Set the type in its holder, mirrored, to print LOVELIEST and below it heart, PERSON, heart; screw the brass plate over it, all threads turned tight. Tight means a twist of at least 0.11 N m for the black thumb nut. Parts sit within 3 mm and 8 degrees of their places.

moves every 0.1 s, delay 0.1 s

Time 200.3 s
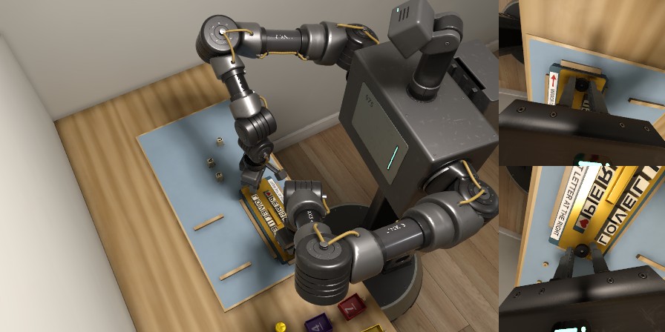C557 R503799429500600500462500407030e480696474 L530799378500600500413500452024e533698326

hold
hold
L500500500500500500504
hold
R500500501500509500500 L500500500500509500500
R500500501500530500500 L500500500500530500500e500497501
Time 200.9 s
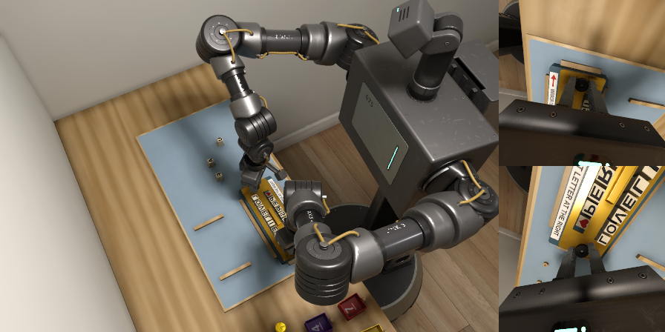C557 R503799429500600500462500408024e480696474 L530799378500600500413500452024e533698326

R500500501500547500500 L500500500500547500500
R500500501500554500500e499502501 L500500501500553500500
R500500501500555500500 L500500501500555500500
R500500501500555500500 L501500501500555500500e500497501
R500500501500556499500 L501500501500556500500
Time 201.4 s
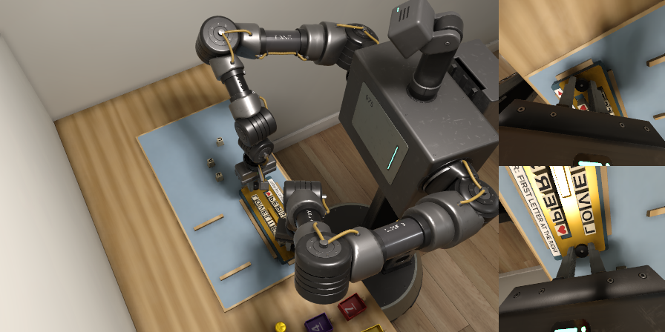C557 R503799429500600500407500463024e480697475 L530799378500600500404500530024e532697327

R501500501500555499500e499502502 L501500500500555500500
R501500501500555500500 L501500500500555500500
R501500501500556500500 L501500500500555500500e500496502
R501500501500556500500 L501500500500556500500
R501500501500555499500 L501500500500555500500
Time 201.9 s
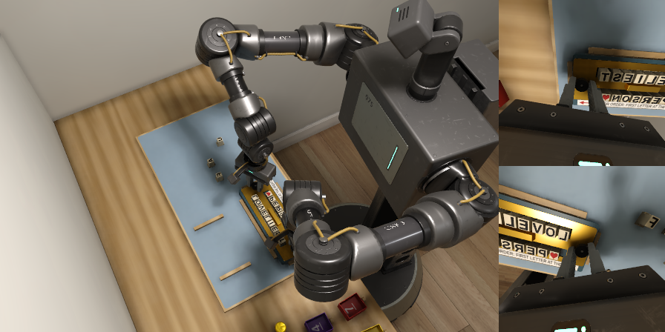C557 R503799429500600500422500562024e479699476 L530799378500600500477500597024e532695328

R501500501500555499500e499503501 L501500500500555500500e500498501
R501500501500554500500 L501500500500555500500
R501500501500554500500 L501500500500555500500
R502500500500555500500 L501500499500555500500e500497502
R501500500500555500500 L501500499500555500500
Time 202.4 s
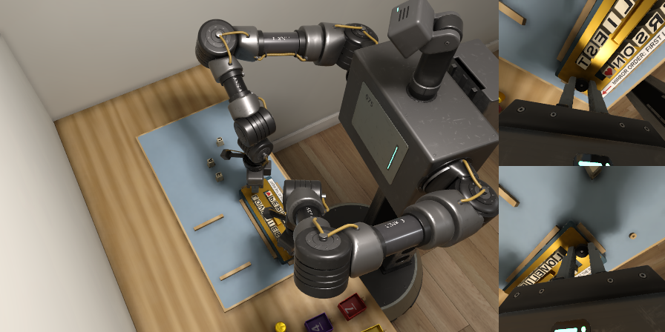C557 R503799429500600500513500599024e479702477 L530799379500600500572500569024e532695329

R501500500500555500500e499503502 L501500499500555500500
R501500500500556500500 L501500499500555500500
R501500500500556500500 L500500499500556500500e500497502
R501500500500555500500 L500500499500555500500
R501500500500555500500e500502500 L500500499500555500500
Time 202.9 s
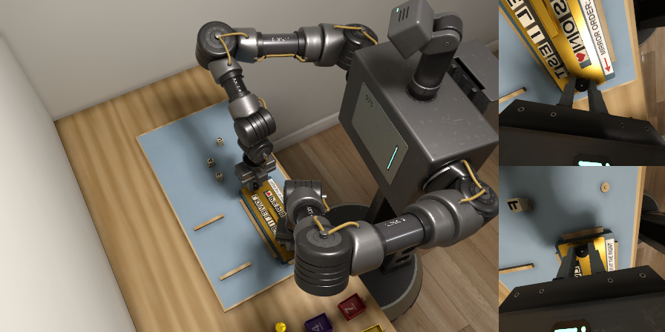C557 R503799429500600500592500539024e478704477 L530799379500600500596500473024e532693329

R501500500500556500500 L500500499500555500500
R501500500500555500500 L500500499500555500500e500496502
R501500500500546500500 L500500499500547500500
R500500500500526500500 L500500500500526500500
hold
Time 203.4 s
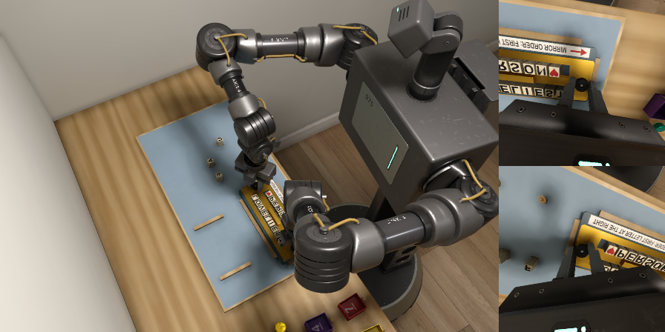C557 R503799429500600500584500445024e478706478 L530799378500600500531500405024e532692330

L500500500500501500500
hold
hold
R500500500500500500510 L500500500500500500510
R500500500500500500507 L500500500500500500506
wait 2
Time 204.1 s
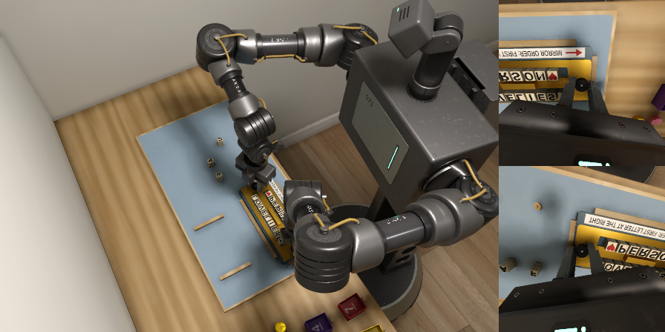C557 R503799429500600500580500440024e478706478 L530799378500600500524500403024e532692330

R500500500500491500500 L500500500500491500500
R500500500500469500500 L500500500500468500500
R501500500500450500500e501495499 L500500500500450500500e500501499
R501499500500443500500 L500500500500443500500
R500499500500442500500 L500499500500442500500
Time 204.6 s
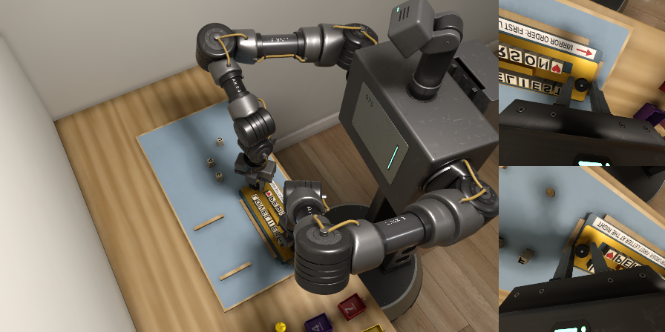C557 R503799429500600500597500477031e478705478 L530799378500600500562500421030e532693330

R500500500500441500500e501495499 L500499500500441500500e500501499
R500500500500442500500 L500500500500442500500
R500500500500442500500 L500500500499443500500
R500500500500442500500e501496499 L500500500500442500500
R500500500500442500500 L500500500500442500500
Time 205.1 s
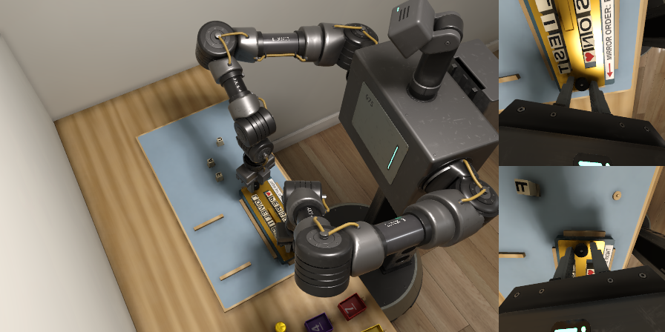C557 R503799429500600500573500568031e478703477 L530799378500600500600500507030e532694329

R500500500500442500500 L501500500500442500500e500500500
R500500500500442500500 L501500500500441500500
R500500500500442500500e501494498 L500500500500442500500
R500500500500442500500 L500500500500442500500
R500499499500442500500 L500500500500442500500
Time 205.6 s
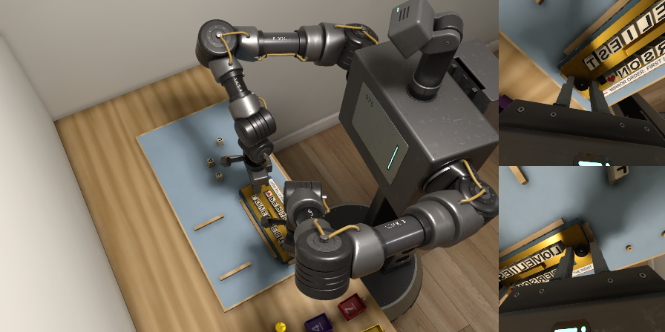C557 R503799429500600500464500593031e479701476 L530799378500600500530500595030e532695328

R500500500500442500500e501495499 L500500500500442500500e500500500
R500500500500441500500 L500500500499441500500
R501500500500442500500 L500500500499442499500
R500499500500442500500 L500500500500442500500
R500499500500442500500e501494499 L500500500500442500500e500501499
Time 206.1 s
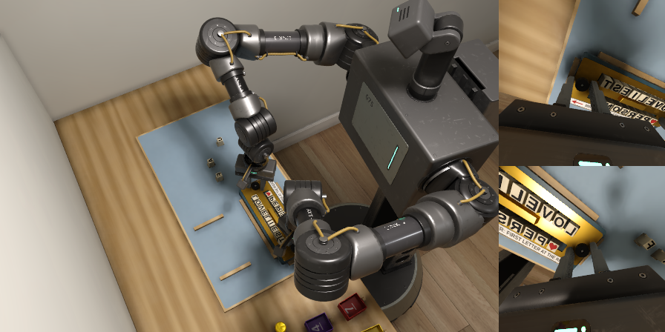C557 R504799429500600500401500511031e479699475 L530799378500600500429500571030e532696328

R500500500500441499500 L500500500500441500500
R500500500500442499500 L500500500500442500500
R500500500500442500500e502495498 L500500500500442500500e500501499
R500500500500442500500 L500500500500442500500
R501500500500442500500 L501499500500442500500
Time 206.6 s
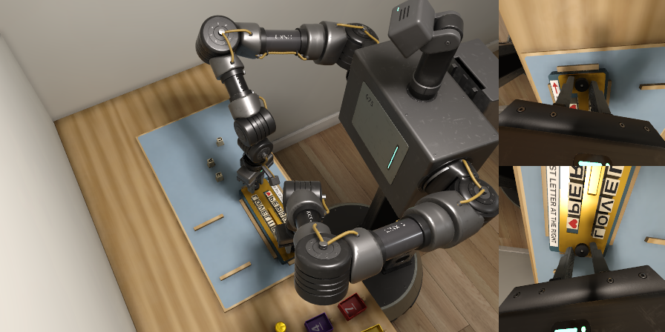C557 R503799429500600500444500417031e480696474 L530799378500600500405500470030e532698327

R500500500500442500500e502495498 L501500500500442500500e500501499
R500500500500451500500 L500500501500451500500
R500500500500473500500 L500500501500473500500
hold
hold
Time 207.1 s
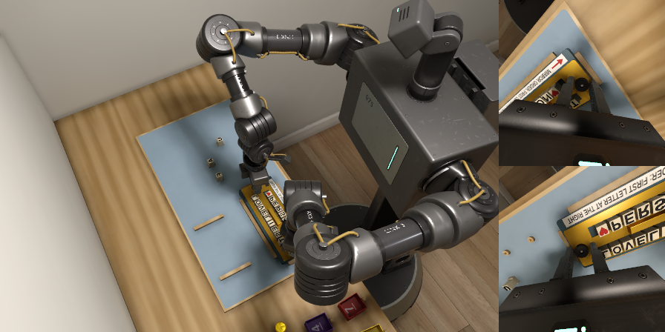C557 R503799429500600500529500404031e481695473 L530799378500600500463500407030e532698327

R500499500500501500487 L500499500500501500487
hold
R500500501500500500500 L500500500500500500500
hold
hold
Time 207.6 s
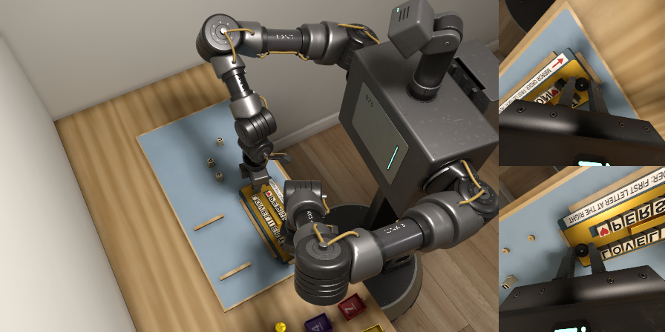C557 R503799429500600500529500404024e481694474 L530799378500600500463500407024e532698327

hold
R500500500500502500500 L500500500500502500500
R500500500500519500500 L500500500500519500504
R500500500500540500500 L500500500500540500500
R500500500500552500500e499503501 L500500500500552500500e500497501
R500500500500555500500 L500500500500555500500
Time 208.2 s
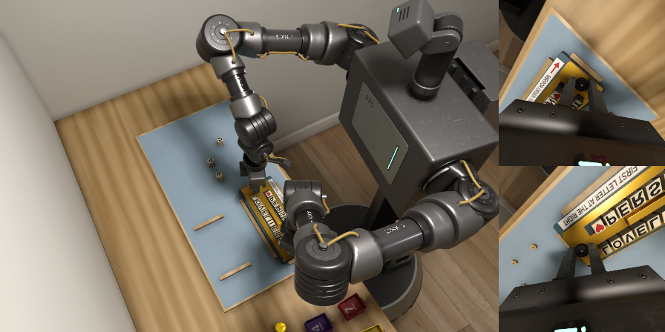C557 R503799429500600500500500400024e480695474 L530799378500600500438500422024e532698326

R500500500500556500500 L500500500500555500500
R500500500500556500500e499503501 L500500500500556500500e500497501
R500500501500555500500 L500500500500555500500
R500500501500556500500 L500500500500556500500
R501500501500555500500 L500500500500555500500e500497501
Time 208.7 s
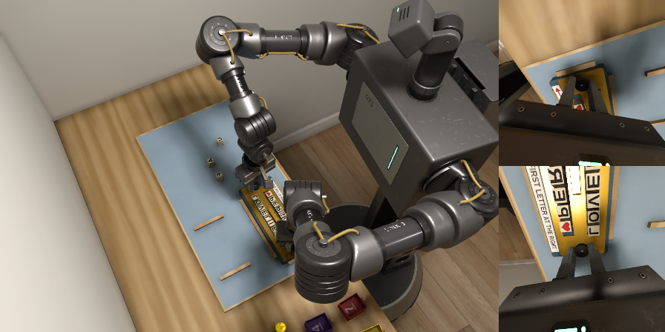C557 R503799429500600500414500449024e480697475 L530799378500600500401500513024e532697327

R501500501500556500500 L500500500500556500500
R501500501500555500500e500502500 L501500500500555500500
R501500501500555500500 L501500500500555500500
R501500501500555500500 L501500500500556500500e500497502
R501500501500555500500 L501500500500556500500
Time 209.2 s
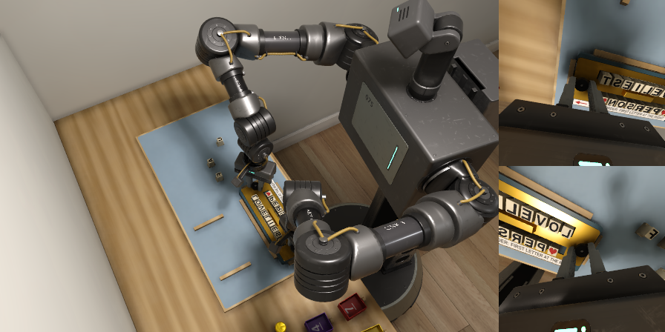C557 R503799429500600500412500548024e479699476 L530799378500600500461500592024e532696328

R501500501500556500500 L500500500500555500500
R501500501500556500500e499503500 L500500500500555500500e500497501
R501500501500556500500 L500500500500556500500
R501500500500556499500 L500500500500556500500
R501500500500555499500e499503501 L500500500500555500500e501497500
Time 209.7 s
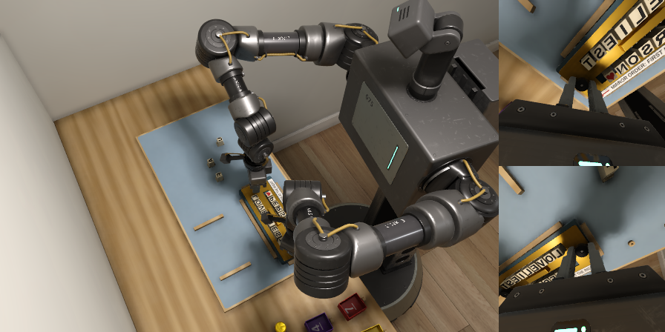C557 R503799429500600500497500600024e479702476 L530799378500600500559500581024e532695329

R501500500500555500500 L500500500500555500500
R501500500500555500500 L500500500500556500500
R501500500500555500500 L500500500500556500500e500496500
R501500500500556500500 L500500500501556500500
R501500500500554500500e499502501 L500500500500554500500
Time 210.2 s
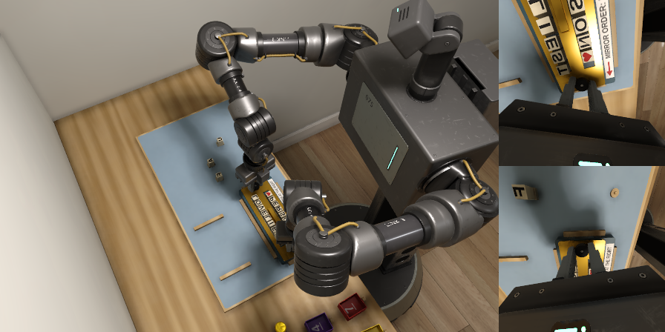C557 R503799429500600500584500554024e478704477 L530799378500600500600500490024e532694329

R501500500500537500500 L500500500500537500500
R501500500500516500500 L500500500500515500500
R501500501500504499504
hold
hold
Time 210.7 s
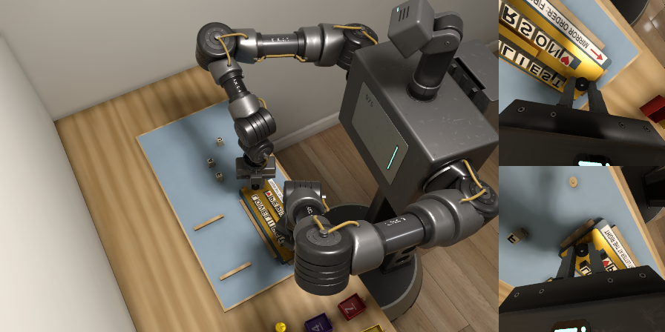C557 R503799429500600500600500503024e478705477 L530799378500600500581500441024e532693329

hold
hold
R501500501500508500500 L501500500500509500500
R501500501500516500500 L501500500500516500500
R501500500500512500500 L501500500500513500500
hold
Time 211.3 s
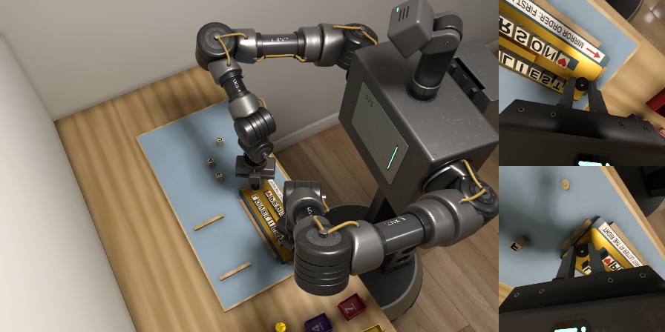C557 R503799429500600500600500492024e478705478 L530799378500600500574500432024e532693329

hold
R501500500500501499510 L501500500500501500510
R501500500500501499506 L500500500500501500506
hold
R500500500
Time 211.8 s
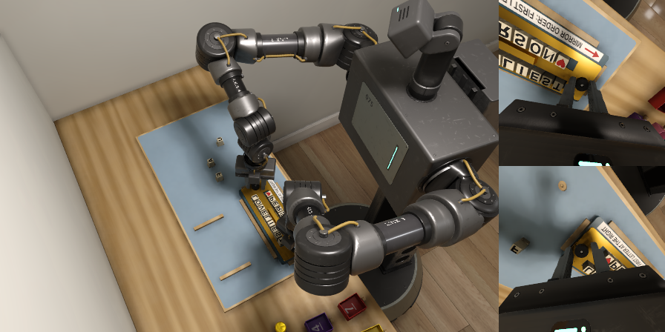C557 R504799429500600500599500488034e478705478 L530799378500600500571500429030e532693329

R500499500 L500499500
R500494500 L500494500
R500488500 L501488500e504487501
R500483501e503483501 L501483500e506482500
R500480502e505475501 L502480498
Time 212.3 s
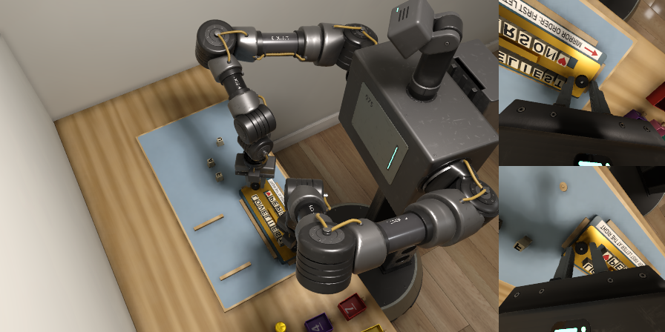C557 R504796429501600500599499488030e478703478 L530796378500600500570500429030e533691329

R499477508e506468508 L505477493
R498474516 L509474487
R497468525 L514469479
R497465532 L518466474
R497467533 L519466474
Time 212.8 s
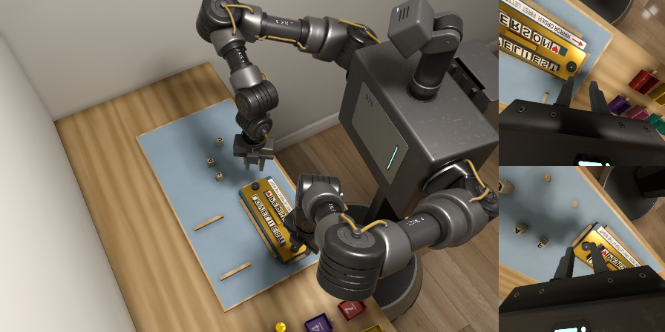C557 R502781437500600500599500488030e481689487 L535782371500600500570500429030e541679323

R497472530 L518471476
R497481521 L513482481e527484484
R498492512 L507492489
R498498506 L502498495
R499500502
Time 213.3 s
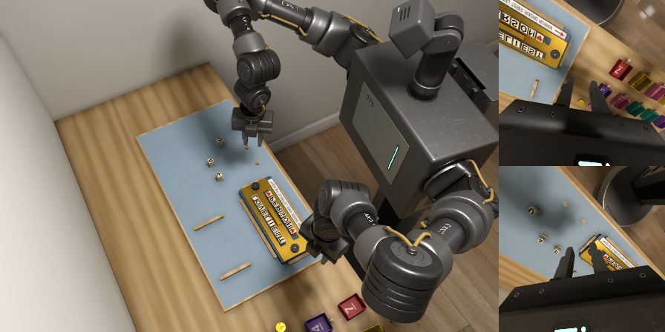C557 R502771449500600500599500488030e485681504 L542771361500600500570500429030e557669311

L500500500
hold
hold
hold
hold
